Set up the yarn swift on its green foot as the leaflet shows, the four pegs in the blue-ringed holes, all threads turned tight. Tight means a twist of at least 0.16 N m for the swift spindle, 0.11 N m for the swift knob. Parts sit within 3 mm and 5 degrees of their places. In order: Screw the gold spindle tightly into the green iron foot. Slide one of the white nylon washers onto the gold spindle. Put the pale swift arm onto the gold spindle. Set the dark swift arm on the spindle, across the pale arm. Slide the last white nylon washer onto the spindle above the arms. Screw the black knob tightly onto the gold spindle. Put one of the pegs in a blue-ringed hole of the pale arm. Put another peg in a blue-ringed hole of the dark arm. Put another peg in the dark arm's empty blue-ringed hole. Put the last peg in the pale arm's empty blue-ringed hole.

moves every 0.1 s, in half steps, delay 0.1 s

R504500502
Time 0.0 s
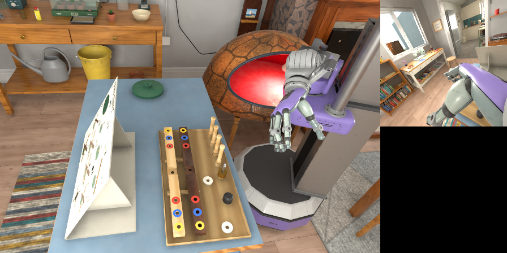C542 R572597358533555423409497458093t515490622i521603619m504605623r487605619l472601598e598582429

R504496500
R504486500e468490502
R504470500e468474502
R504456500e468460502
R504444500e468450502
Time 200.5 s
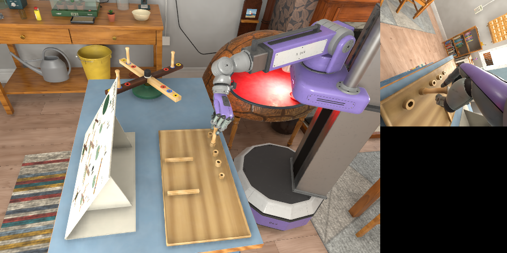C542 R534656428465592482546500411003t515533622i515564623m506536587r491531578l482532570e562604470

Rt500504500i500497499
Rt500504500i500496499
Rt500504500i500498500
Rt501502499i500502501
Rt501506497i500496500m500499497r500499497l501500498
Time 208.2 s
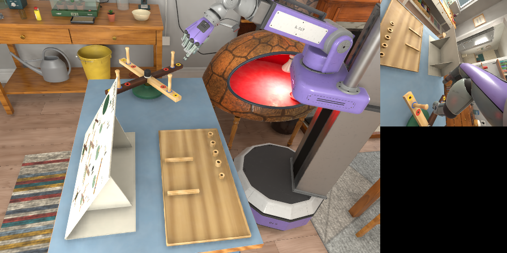C542 R506604476465591521449500414029t515515622i515580623m506536587r491531579l482532570e564563495

hold
hold
hold
hold
hold
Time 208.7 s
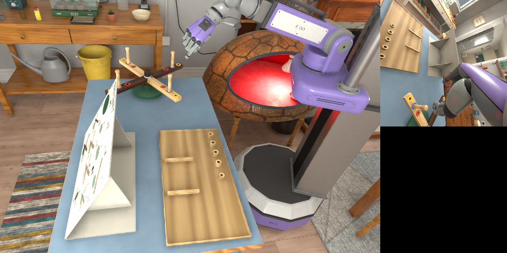C542 R507604476465591521449500414029t515515622i515580623m506536587r491531579l482532570e564562495

hold
hold
hold
hold
hold
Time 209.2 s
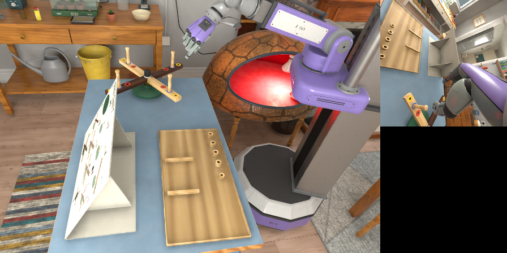C542 R507604476465591521449500414029t515515622i515580623m506536587r491531579l482532570e564562495

done
